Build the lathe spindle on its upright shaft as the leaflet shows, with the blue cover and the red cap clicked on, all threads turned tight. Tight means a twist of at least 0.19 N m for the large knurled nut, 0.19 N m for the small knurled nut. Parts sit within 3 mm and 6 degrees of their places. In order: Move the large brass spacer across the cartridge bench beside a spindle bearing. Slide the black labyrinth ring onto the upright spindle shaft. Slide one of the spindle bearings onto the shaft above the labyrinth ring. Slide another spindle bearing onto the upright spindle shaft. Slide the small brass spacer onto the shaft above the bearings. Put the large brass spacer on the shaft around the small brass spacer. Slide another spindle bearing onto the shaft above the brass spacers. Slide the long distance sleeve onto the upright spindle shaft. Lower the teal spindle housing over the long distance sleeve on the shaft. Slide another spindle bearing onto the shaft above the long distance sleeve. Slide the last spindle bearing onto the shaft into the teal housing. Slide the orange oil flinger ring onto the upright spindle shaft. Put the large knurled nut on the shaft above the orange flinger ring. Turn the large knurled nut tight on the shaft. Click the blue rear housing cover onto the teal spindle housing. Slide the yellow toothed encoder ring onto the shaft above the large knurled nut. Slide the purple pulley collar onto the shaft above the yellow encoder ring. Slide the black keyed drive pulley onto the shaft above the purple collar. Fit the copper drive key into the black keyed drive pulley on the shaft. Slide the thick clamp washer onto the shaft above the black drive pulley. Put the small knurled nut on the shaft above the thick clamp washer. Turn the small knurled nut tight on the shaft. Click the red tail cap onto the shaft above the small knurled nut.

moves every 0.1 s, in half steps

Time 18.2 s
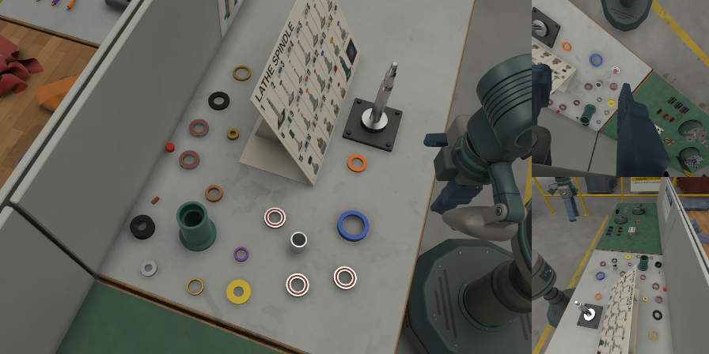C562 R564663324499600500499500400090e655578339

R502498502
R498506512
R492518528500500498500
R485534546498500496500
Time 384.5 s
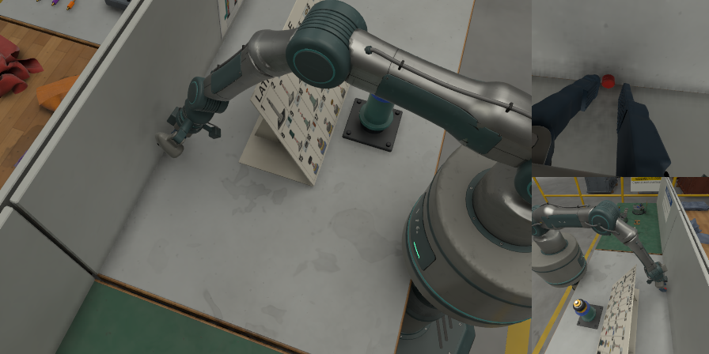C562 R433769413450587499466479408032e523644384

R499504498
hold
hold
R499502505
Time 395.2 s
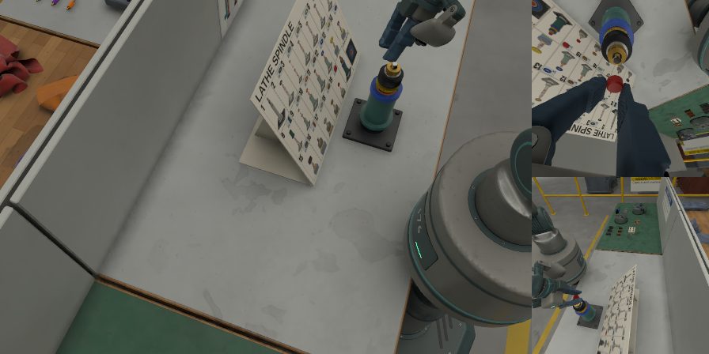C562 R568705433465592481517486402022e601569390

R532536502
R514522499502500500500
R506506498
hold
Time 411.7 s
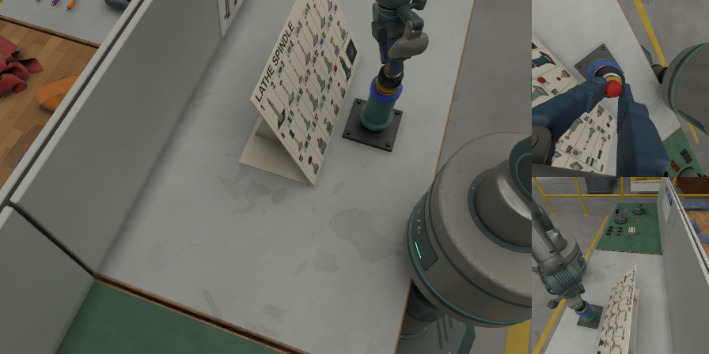C562 R573715433523596483529477407023e584577395

hold
hold
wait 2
R503498497
R504496495
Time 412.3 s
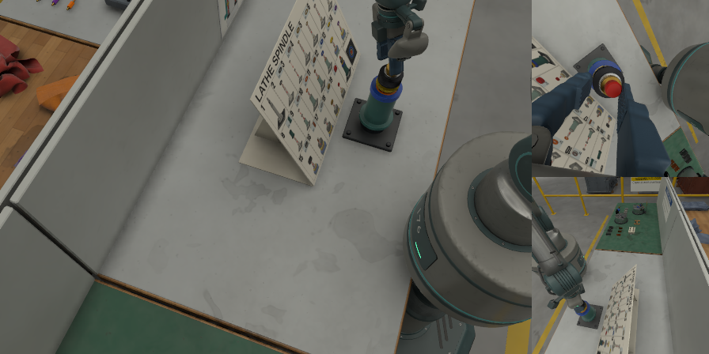C562 R574715433523596483529476407044e584577395

R504494495
R502482494
R502468494500500500516
R508454488
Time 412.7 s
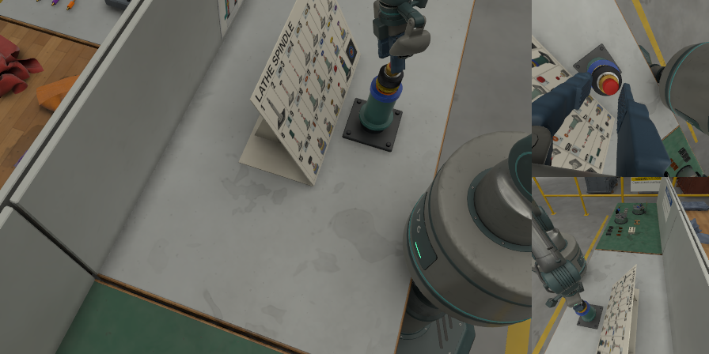C562 R574712432523596483529476407044e585575393

R513446477
R517442465
R521446458
R519456464
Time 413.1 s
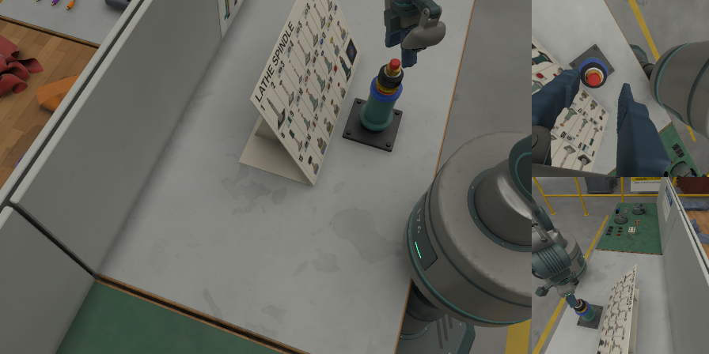C562 R577701426523596483529477407060e590567382

R515466473
R509482484
hold
R501498498
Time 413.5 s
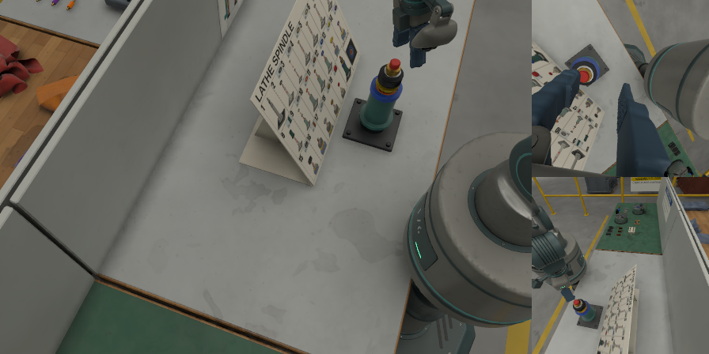C562 R579697422523596483529477407060e593564378

hold
hold
hold
hold
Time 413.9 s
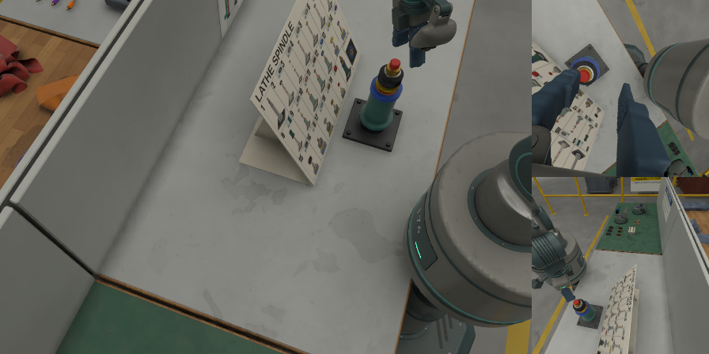C562 R579696422523596483529476407060e592564378

hold
hold
hold
hold
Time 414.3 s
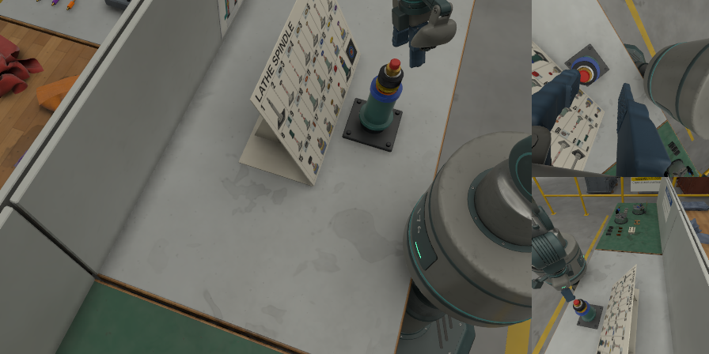C562 R579696422523596483529476407060e593564378

done
